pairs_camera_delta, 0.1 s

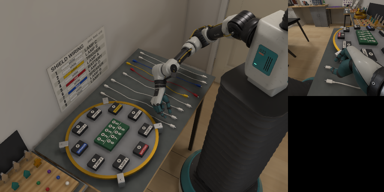R 118 90 1391, 47 83 29, -65 55 -52, 14, tips 15 26 125, 15 67 126, 6 43 75, -10 40 66, -22 39 60. Base. Camera 1142, 0 -69 -72

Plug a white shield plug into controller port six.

position x=+10 y=+29 z=+11 rotation rx=+0.0 ry=-4.2 rz=-4.4 grip=-1 thumb thumb_x=+0 thumb_y=+0 thumb_z=+0 index index_x=+0 index_y=+0 index_z=+0 middle middle_x=+0 middle_y=+0 middle_z=+0 ring ring_x=+0 ring_y=+0 ring_z=+0 little little_x=+1 little_y=+0 little_z=+1 | base forward=+0 left=+0 turn_left=+0.0
